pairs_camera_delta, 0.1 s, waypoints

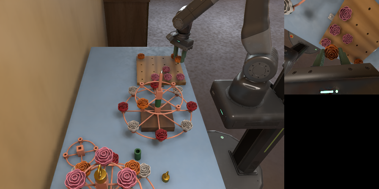R 193 -191 1065, -2 73 68, -65 -52 55, 39. Base. Camera 727, 2 -73 -68

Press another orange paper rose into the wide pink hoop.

position x=-11 y=+32 z=-72 rotation rx=-0.1 ry=-0.1 rz=+0.2 grip=-1 | base forward=+0 left=+0 turn_left=+0.0
